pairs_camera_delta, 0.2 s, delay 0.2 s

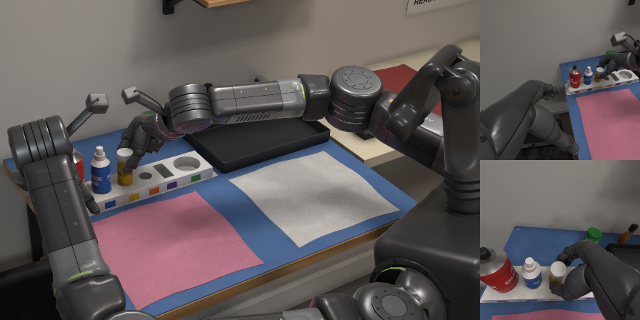R -220 3 1485, -50 79 37, -23 -53 82, 28, tips 15 24 124, 24 67 125, 5 67 126, -10 42 56, -22 41 51. L -262 47 1194, 28 60 75, 69 41 -60, 96, tips 15 12 123, 21 -106 124, 4 -106 125, -13 -107 122, -28 -104 102. Base. Camera 880, 5 -85 -53

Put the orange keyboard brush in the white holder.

R: position x=+0 y=+0 z=+0 grip=+18 thumb thumb_x=+0 thumb_y=-8 thumb_z=+0 index index_x=+0 index_y=+10 index_z=+0 middle middle_x=+1 middle_y=+11 middle_z=+0 ring ring_x=+0 ring_y=-2 ring_z=+8 little little_x=+1 little_y=-2 little_z=+6 | L: position x=+0 y=+0 z=+0 | base forward=+0 left=+0 turn_left=+0.0
